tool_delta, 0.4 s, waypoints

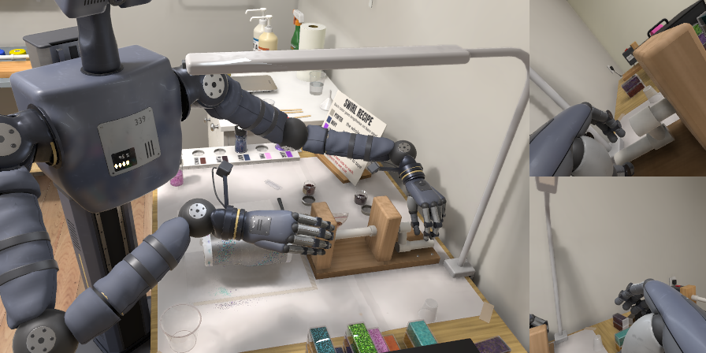R 110 568 662, 76 53 36, 63 -51 -58, 72, tips 15 4 124, 22 90 125, 4 90 125, -13 90 122, -27 90 109. L 432 742 866, 12 90 -42, -25 44 86, 35, tips 15 -22 125, 24 -71 126, 7 -71 125, -10 -41 65, -21 -40 59. Base. Camera 811, 2 56 83, 100 -3 0

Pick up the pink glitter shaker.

R499500499500501499501t500500500i500500500m500500500r500500500l500502499 L501500487500501500499t500500500i500501500m500501500r500500500l500500500 B500500500
